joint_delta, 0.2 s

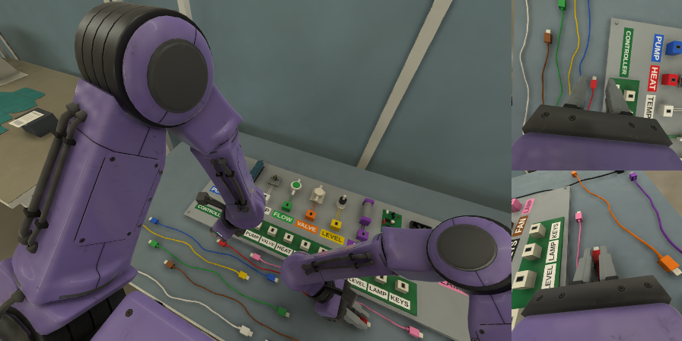R joints 97 -12 37 95 -38 -114 44, 343 -146 21, 0 -85 -53, -100 0 0, 15. L joints 143 -5 12 131 -53 -40 -10, 364 273 98, 2 47 -88, 100 -6 0, 36. Torso joints 735. Base. Camera 121 36 691, 61 30 -73, 45 -89 0

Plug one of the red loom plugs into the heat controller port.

R525529525535479524492485 L491531507500471472529500 T501 B500500500
